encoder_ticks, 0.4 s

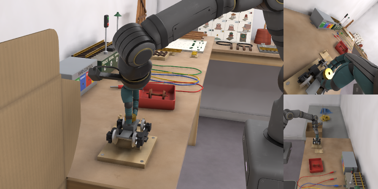R joints -36 30 0 87 -32 83 126, 457 163 90, 0 1 -100, 16 -99 -1, 37, tips 12 15 104, 18 65 106, 4 65 105. Torso joints 496. Base. Camera 274 865 404, 21 -92 -34, -97 -23 5
1643,2388,2047,3034,1679,2992,3483,37,12,15,104,18,65,106,4,65,105,496,0,0,2048

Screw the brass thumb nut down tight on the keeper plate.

1697,2171,2082,3345,1509,2570,3091,39,12,15,104,18,65,106,3,65,105,496,0,0,2048
